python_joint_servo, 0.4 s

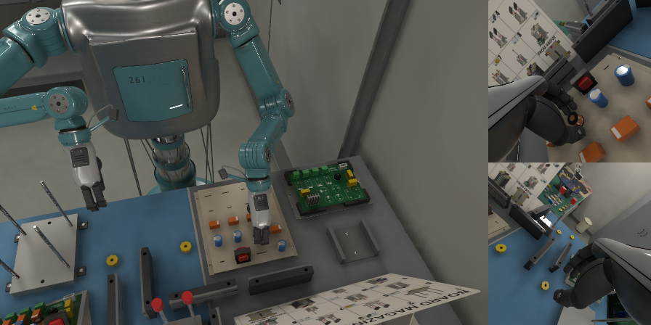R joints 82 47 -77 130 49 -91 78, 445 -157 198, 0 0 -100, 100 0 0, 34, tips 15 23 124, 21 71 125, 4 71 125. L joints 28 25 -29 101 14 -77 32, 525 206 20, 0 0 -100, -100 0 0, 31, tips 15 -24 125, 24 -70 125, 7 -70 125. Torso joints 361. Base. Camera 1000 47 892, -63 16 -76, 23 97 1
right.servo_j([1.433, 0.822, -1.347, 2.273, 0.853, -1.595, 1.370])
right.gripper.move(0.034)
right.move_thumb(0.015, 0.023, 0.124)
right.move_index(0.021, 0.071, 0.125)
right.move_middle(0.004, 0.071, 0.125)
left.servo_j([0.488, 0.429, -0.506, 1.761, 0.244, -1.340, 0.553])
left.gripper.move(0.031)
left.move_thumb(0.015, -0.024, 0.125)
left.move_index(0.024, -0.070, 0.125)
left.move_middle(0.007, -0.070, 0.125)
torso.move(0.361)
base.move(0.000, 0.000, 0.000)

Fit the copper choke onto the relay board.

right.move_thumb(0.016, 0.022, 0.125)
right.move_middle(0.004, 0.071, 0.126)
left.gripper.move(0.019)
left.move_thumb(0.015, -0.031, 0.125)
left.move_index(0.024, -0.066, 0.125)
left.move_middle(0.007, -0.063, 0.126)
